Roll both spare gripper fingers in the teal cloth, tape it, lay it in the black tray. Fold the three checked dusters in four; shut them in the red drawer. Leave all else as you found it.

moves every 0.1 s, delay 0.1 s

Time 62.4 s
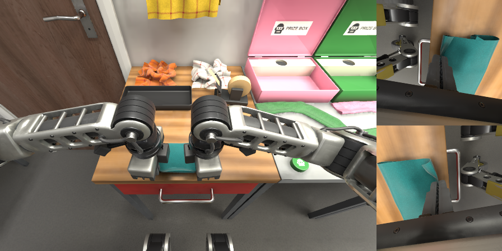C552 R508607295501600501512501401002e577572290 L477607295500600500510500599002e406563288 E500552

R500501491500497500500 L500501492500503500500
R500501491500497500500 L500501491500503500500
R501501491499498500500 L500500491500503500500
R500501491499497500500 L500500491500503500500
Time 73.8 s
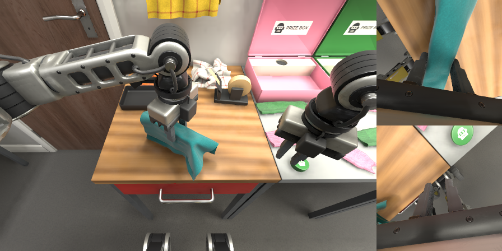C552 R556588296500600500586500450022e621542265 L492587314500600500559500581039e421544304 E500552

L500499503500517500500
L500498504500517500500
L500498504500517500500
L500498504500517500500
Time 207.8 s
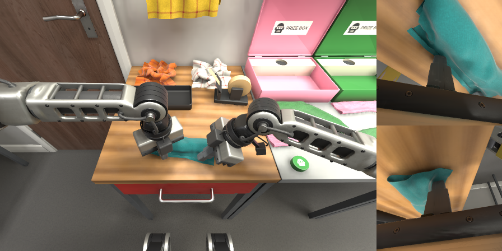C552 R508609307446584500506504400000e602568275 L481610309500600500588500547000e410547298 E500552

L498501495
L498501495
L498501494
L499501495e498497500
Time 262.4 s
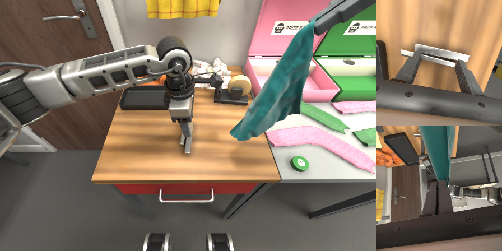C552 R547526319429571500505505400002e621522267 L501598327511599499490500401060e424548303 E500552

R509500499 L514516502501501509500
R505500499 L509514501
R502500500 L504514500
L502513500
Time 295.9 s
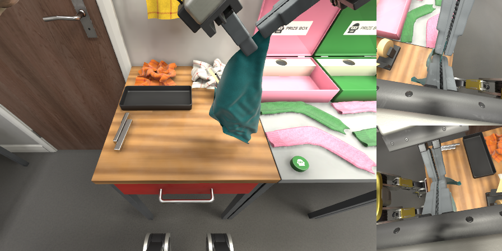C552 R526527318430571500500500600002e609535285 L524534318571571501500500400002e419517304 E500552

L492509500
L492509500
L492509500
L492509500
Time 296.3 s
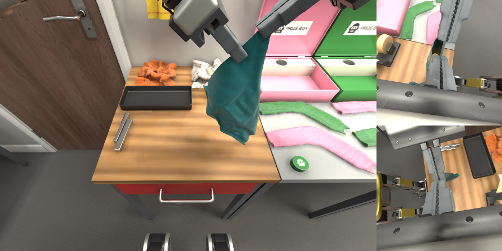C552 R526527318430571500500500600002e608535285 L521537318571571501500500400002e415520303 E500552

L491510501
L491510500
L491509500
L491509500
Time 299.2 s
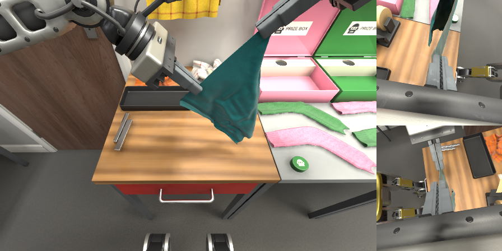C552 R526527318430571500500500600002e609535285 L504556318571570500500500400002e399531294 E500552

L491509500
L492509500
L492509500
L492509500500500501500
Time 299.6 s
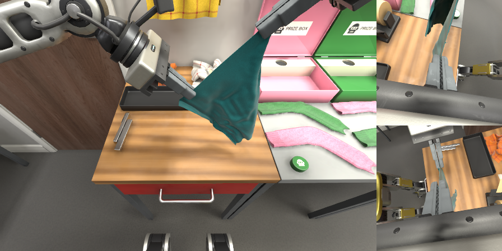C552 R526527318430571500500500600002e609535285 L501559318571570500500500400002e396532292 E500552

hold
L497503501
hold
hold
hold
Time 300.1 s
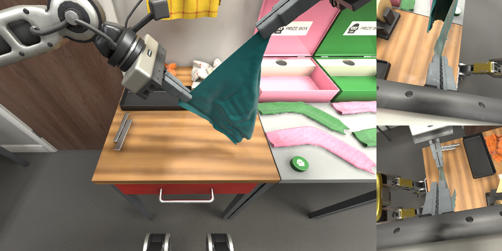C552 R526527318430571500500500600002e609535285 L499561318571571500500500400002e395533290 E500552

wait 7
L499501500500500501490
hold
hold
hold
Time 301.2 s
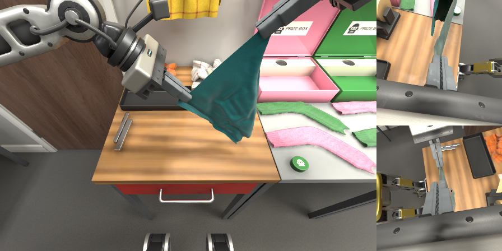C552 R526527318430571500500500600002e609535285 L499561318570571500500500400002e395533291 E500552

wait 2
R500501502500499501500 L495498503500500504500
R499503505500499503500 L491495505500500507500
R498503506500500503500 L489494506500499508500
R498504506500500502500 L489493506500500508500
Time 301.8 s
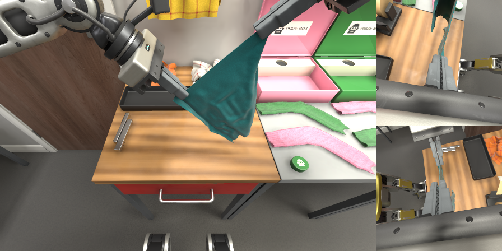C552 R526528319428569499499500600002e608536285 L497559319566575500500500400002e395531291 E500552

R497504506500500503500 L489493506500500508500
R498504506500500503500 L489493506500500508500
R498504505501500503500 L489493506500500508500
R497504505 L489493506500500508500
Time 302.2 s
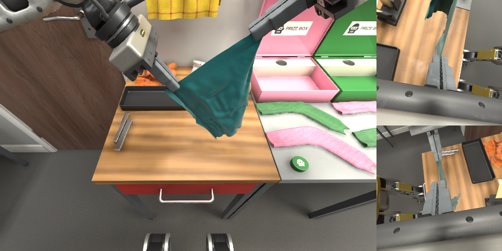C552 R525530322425566499499500600002e608538285 L492556322556583500501500400002e396527292 E500552

R497504506500500502500 L489493506501500507500
R498504506500500503500 L489493506501500507500
R498505506500500503500 L489493506500500508500
R497505507500500503500 L489493506500500508500
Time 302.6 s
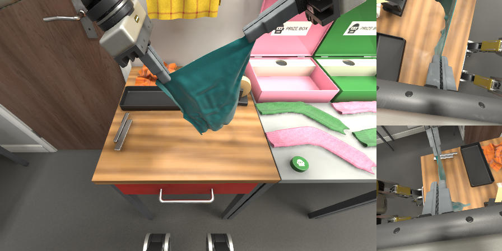C552 R523531324422563500499500600002e608540285 L487553325547588501501501400002e398522293 E500552

R496506508502500503500 L489494508502499508500
R495508510504500503500 L489495510503499508500
R495509511505500502500 L489495512504499509500
R495509512505500502500 L489495512505499509500
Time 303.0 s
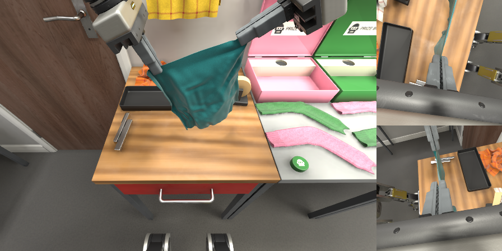C552 R521535328419559502499496600002e607543285 L483550328536593504501504400002e400518294 E500552

R495509511504500503500 L489496512505499508500
R495509511504500503500 L489496512505500508500
R495509512505500502500 L489495512505500508500
R495510512505500502500 L489495512505499508500
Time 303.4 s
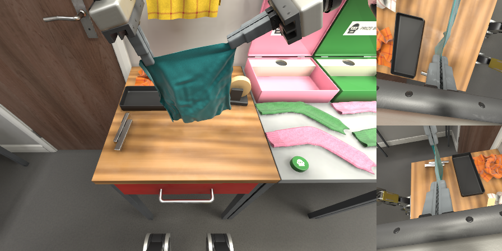C552 R518539333417556505499489599002e605547285 L478548334525596511501511401002e402514295 E500552

R495510512505500503500 L488495512504499508500
R496509511505500503500 L489495512504499508500
R498505507 L493497507
hold
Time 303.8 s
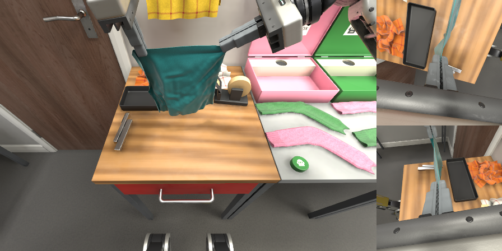C552 R516543338415551509499483598002e603550286 L474546338514598517500517401002e404511296 E500552

hold
L498500501
hold
hold
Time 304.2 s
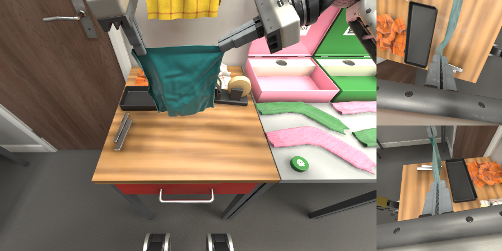C552 R516543338415551509499482598002e603551286 L474546339514597517500517402002e405511296 E500552

hold
hold
hold
hold
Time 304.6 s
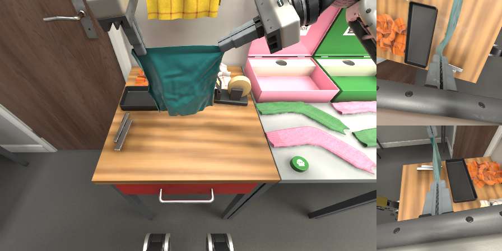C552 R516543338415551509499482598002e603551286 L474546339514597517500517402002e405511296 E500552

hold
hold
hold
hold
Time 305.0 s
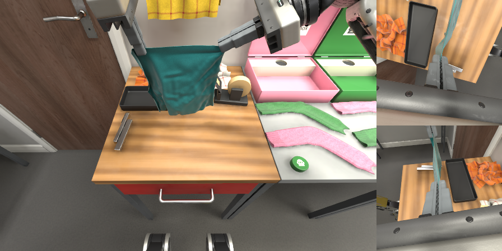C552 R516543338415551509499482598002e603551286 L474546339514598517500517402002e405511296 E500552

hold
hold
hold
hold
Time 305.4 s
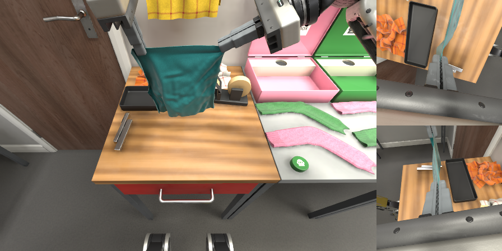C552 R516543338415551509499482598002e603551286 L474546339514598517500517401002e405511296 E500552

hold
hold
hold
hold
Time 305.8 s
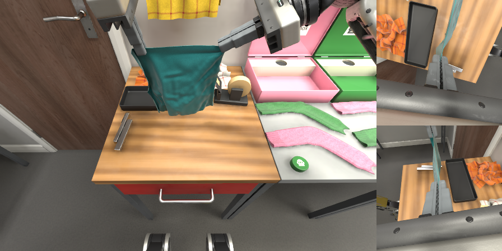C552 R516543338415551509499482598002e603551286 L474546339514598517500517401002e405511296 E500552

hold
hold
hold
hold
hold
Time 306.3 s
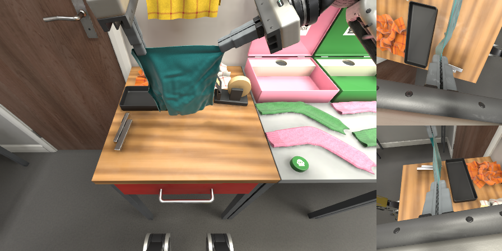C552 R516543338415551509499482598002e603551286 L474546339514598517500517401002e405511296 E500552

hold
hold
hold
hold
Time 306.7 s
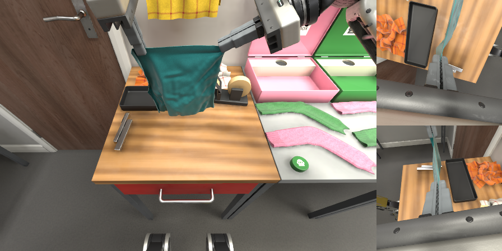C552 R516543338415551509499482598002e603551286 L474546339514598517500517401002e405511296 E500552

R502501501 L499501500
R502506504501500499500 L499506504502500501500
R502510508502500499500 L499511508503500501500
R502512510503500499500 L499513510503500500500
R502513510503501499500 L499513510503499500500
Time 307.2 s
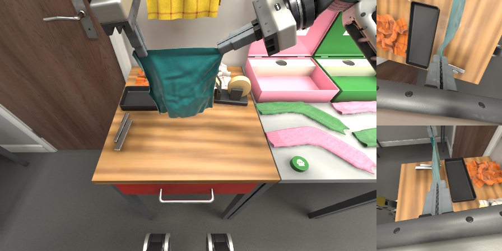C552 R515545340415551509499481598002e602552286 L474548340513597519500519402002e405512296 E500552

R502513509503501499500 L499513510503499500500
R502513509503500499500 L500512510503500500500
R502513509503500499500 L499512509503500501500
R502512508503501499500 L499513508503500500500
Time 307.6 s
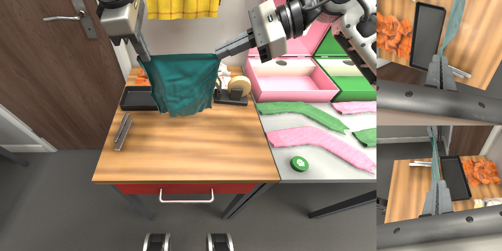C552 R515550344415551512499477597002e601554286 L474554345514596523501524403002e405514297 E500552

R502512505 L500512505503500500500
R502511502502500499500 L499511502503500500500
R502510500503500500500 L499511500
R502510498503500500500 L499511499502500500500e497501498
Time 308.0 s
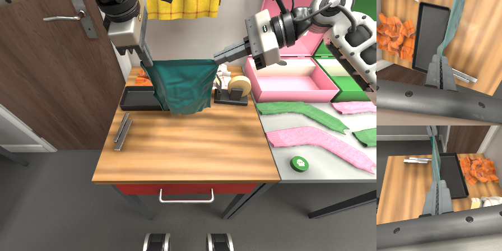C552 R516556346415551514499473596002e601557284 L474559347513595528500528404002e404517297 E500552

R502511497502500499500 L499511498503500500500
R502511497502500499500 L499511496503500500500
R502511494502501499500 L499512494502500500500
R502512492503501500500 L499512492502499500500
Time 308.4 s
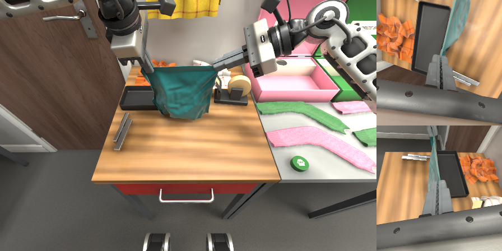C552 R516560345415551515499470595002e602558283 L474563346513594531500531405002e403518296 E500552

R502512490503500500500 L499512490503499500500
R502512489503500499500 L499513489
R502512489502500499500 L499513489502500500500
R502513488502500500500 L499513489503500500500
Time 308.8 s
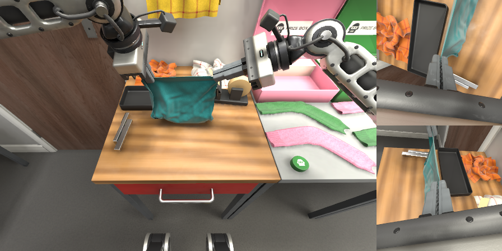C552 R516565341415550518500466594002e605561278 L474568342513593534500535406002e400520295 E500552

R502513488503500500500 L499513488503500500500
R502512489503500499500 L499513488502500500500
R502512489502500499500 L499513488502500500500
R502513489502500499500 L499513488502499500500
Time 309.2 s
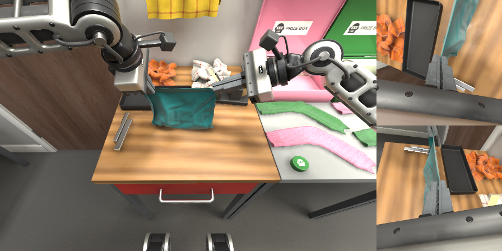C552 R516570336415549520499462593002e607563273 L474573338514591538500538408002e398522294 E500552

R502513488503500500500 L499513488502499500500
R502511489503501500500 L499512489502500500500
R502507493 L499508493
hold
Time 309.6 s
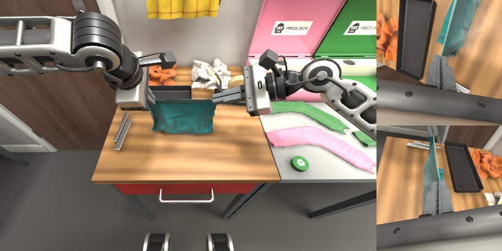C552 R516576331415548522500459591002e610565267 L474578333514590541500542409002e397525292 E500552

hold
hold
R502505496501500499500 L499506495502500500500
R502510491502500499500 L499511490
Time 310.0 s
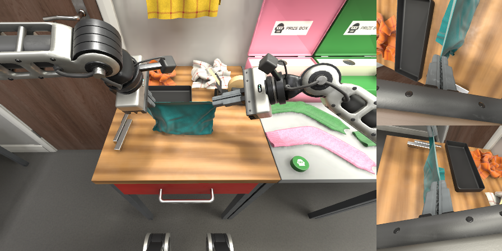C552 R516576331415548522500458591002e610565267 L474579332514590541500542409002e397525292 E500552

R502512488503500500500 L499513488502499500500
R502513488503500500500 L499513488503499501500
R502513489502500499500 L499513488
R502512489502500499500 L499513488502500500500
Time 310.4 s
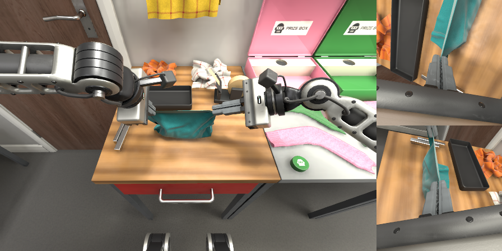C552 R516581326415547523500455589002e612566262 L474584328513588545500546411002e396528292 E500552

R502512488502500499500 L499514487502500500500
R502513487502500499500 L499513487502500500500
R503513487502501500500 L499513487502499500500
R502513487502501500500 L499514487e500505500
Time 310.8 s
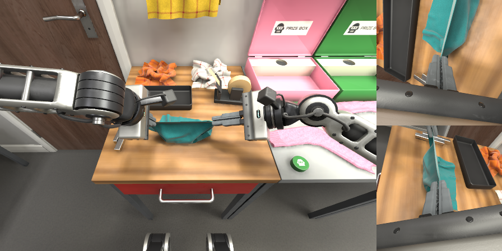C552 R516586321415547525499452588002e614566257 L474589323514587548500548413002e395532291 E500552

R502513488502500499500 L499514487501500500500e502505500
R502513488502500499500 L499513487502500500500e501509499
R502513487502500500500 L499513486502500500500
R502513487502500500500 L499513486
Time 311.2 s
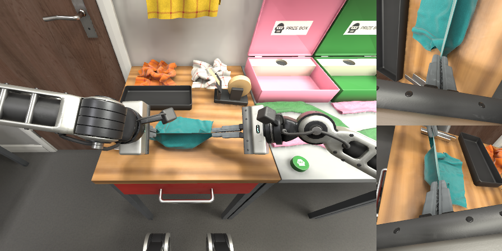C552 R516592316415546526499450586002e615566252 L474595318514585550500551414002e396535291 E500552

R502513487 L499513487501500501500
R502512488502500499500 L499513487502499501500
R502511489 L499512488502499500500
R502509490 L499510489
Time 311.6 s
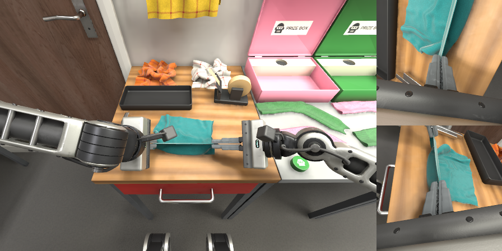C552 R516597310415545527499447585002e617566248 L474600313513584553500553415002e396540291 E500552

R502508491501501500500 L499509490501500500500
R502508491502501500500 L499508490
R502508491502500499500 L499508490501500500500
R502507491 L499508490
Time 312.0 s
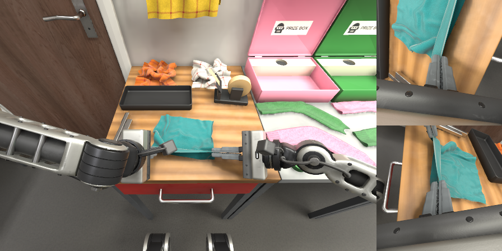C552 R516601306415544529500445584002e617566245 L474604308514583554500555416002e397544290 E500552

R502507491501500499500 L499508490501499501500
R502508491 L499507490501499500500e505504502
R502508491502500500500 L501508490501500500500e512491512
R502507492 L499507491501500500500e519478519
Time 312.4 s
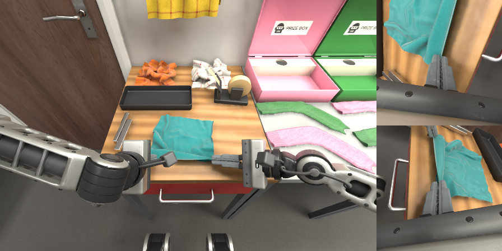C552 R516604302415544529499444583002e618566242 L474607305514582556500557418002e398547290 E500552

L498505495e515480515
R502501498
hold
hold
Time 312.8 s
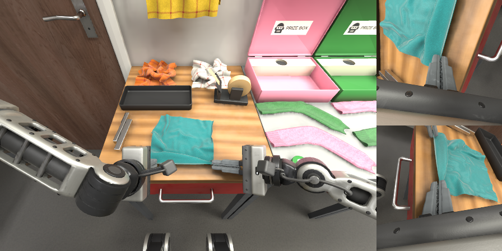C552 R516606300415543530499443582002e618565241 L474609303514581557500558419002e403540296 E500552

R502500497498501499500 L498502495498499501500
R502500494497501499500 L498502491496499501500
R502501493496500500500 L499502489495499501500
R502501493496500500500 L499502490495500500500
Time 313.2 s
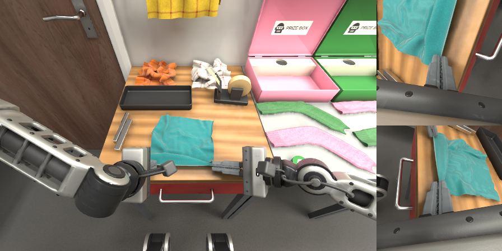C552 R516606299415544529500444583002e619565240 L474609301513582556500556417002e404540296 E500552

R502500492496501499500 L499502490495500500500
R501500492495501499500 L499502490495499501500
R502500493495500500500 L500502492496499501500
R502500493496500500500 L500502495497500500500
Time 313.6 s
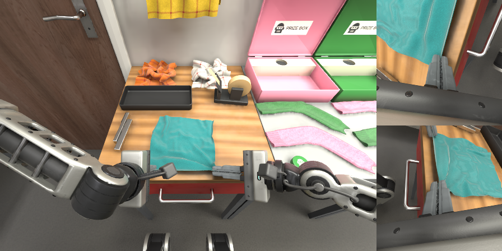C552 R516606296416546527500450586002e619564240 L474609297513585551500551414002e404540296 E500552

R501500495 L499502497498500500500
hold
hold
L500500500500500500500
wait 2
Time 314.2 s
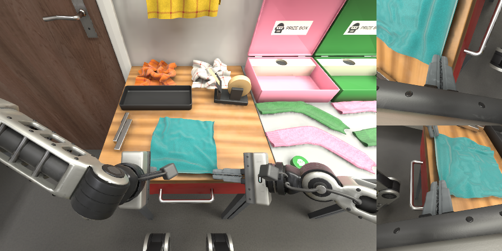C552 R516606294415547525500453588002e620563239 L475609297513586549500550413002e404540296 E500552

hold
L500500500500500500500
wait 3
R501500500500500500511 L500500500500500500511
hold
L499502498
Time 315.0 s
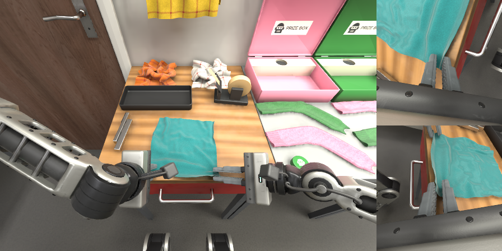C552 R516606294415547525500453588013e620563239 L475608297513586550500550414012e404540296 E500552

hold
hold
L500502499
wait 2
R504498500 L495504499498499500500
R508497500 L494505499497499501500
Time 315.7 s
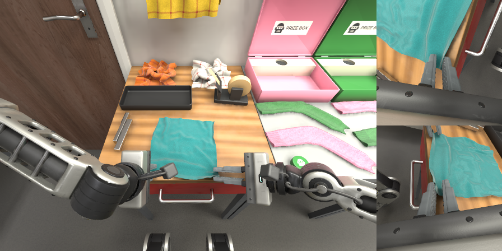C552 R516606294415547525500453588013e620562239 L475608297513586550500550414012e404540296 E500552

R506498500
hold
R500500500 L499504499499500500500
hold
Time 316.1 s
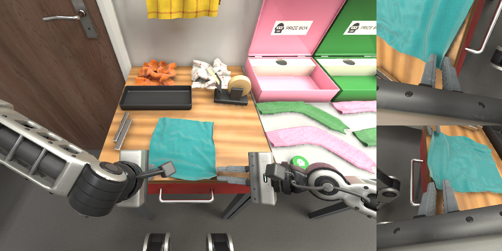C552 R519605294415547525500453588013e621560239 L473609297513587549500549413012e402539296 E500552

L498503499
R504498500 L498500499495500500500
R508496500 L498496499490500500500
R510495500 L498492499488500499500
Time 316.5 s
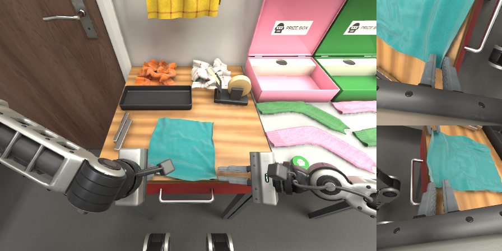C552 R520604293415547525500453588013e623557239 L473608297512590542500543410013e400536295 E500552

R509494500 L499490499489500499500
R509494501 L498491500489500499500
R508495501499501499500 L497491501489500499500
R507495502494505498500 L495491503492497500500
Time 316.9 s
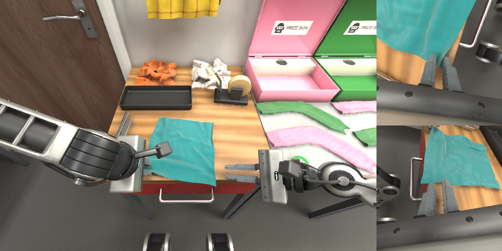C552 R524602294416547525500453588013e624553238 L472604297514595529501529404013e397531293 E500552

R506495503489508497500 L492493506495493501500
R505495503486510497500 L490495508496491501500
R504495503486511497500 L489496509497491501500
R504494504486511497500e501498501 L489496509497491501500e494492495
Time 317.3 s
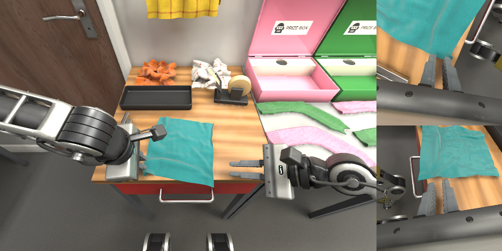C552 R526600295421555527510468594013e626549239 L468601299510597522511521403013e394527290 E500552

R505495504486511497500e499499504 L489495509497491501500
R505495504486511496500e500500505 L489495509497491501500
R505494503486511496500 L490496508496491500500
R504494503486511497500 L490495509496491500500
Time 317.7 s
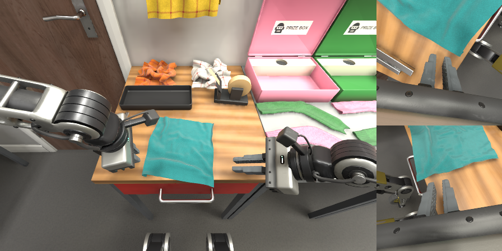C552 R529598296429565527524487596013e626548241 L464599303507598519523517404013e392524288 E500552

R504495503486511497500 L489495509497491501500
R504494502486510497500 L489496509497492501500
R504494502486510497500 L489496509497491501500
R504494502486511496500 L490495508497491501500
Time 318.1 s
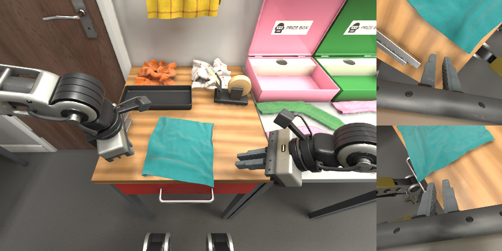C552 R530595297436573523539505592013e625550243 L459597307504599514536512407013e389523285 E500552

R504494503486511496500 L490495508496491501500
R503494502486510497500 L490496509496491501500
R503496502486511497500 L491497509497491501500
R503497503489512497500 L493498508498490500500
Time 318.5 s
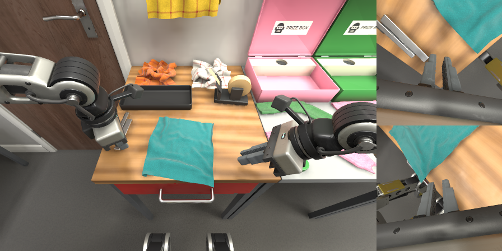C552 R532592298443581516554521582013e623553248 L455595311501600509548508413013e388522284 E500552

R503498503491514497500 L494498508499489500500
R502499503493515497500 L496499508499488500500
R502500504493515497500 L497500508499488500500
R502500504493515497500 L497501508499488499500e501497501
